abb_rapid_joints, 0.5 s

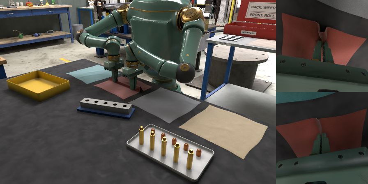R joints 79 30 -89 125 100 -112 41, 377 -80 16, 0 1 -100, -100 1 0, 2. L joints 62 25 -72 122 106 -136 47, 381 70 15, 0 0 -100, 100 0 0, 6. Torso joints 194. Base. Camera 1116 787 486, -66 -61 -44, -68 73 0
T_ROB_R: MoveAbsJ [78.9,29.8,-89.5,124.6,100.4,-112.5,41.2], vmax, fine, tool0;
T_ROB_R: g_MoveTo 2.1;
T_ROB_L: MoveAbsJ [62.4,24.8,-72.3,122.2,106.1,-136.2,47.1], vmax, fine, tool0;
T_ROB_L: g_MoveTo 6.3;
Set_torso [194.5];
Set_base [0.0,0.0,0.0];

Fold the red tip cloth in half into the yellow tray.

T_ROB_R: MoveAbsJ [83.2,30.0,-89.0,126.6,105.6,-113.5,43.5], vmax, fine, tool0;
T_ROB_R: g_MoveTo 0.0;
T_ROB_L: MoveAbsJ [68.1,25.1,-73.7,124.0,112.1,-136.3,50.8], vmax, fine, tool0;
T_ROB_L: g_MoveTo 1.3;
Set_base [0.1,0.1,0.0];
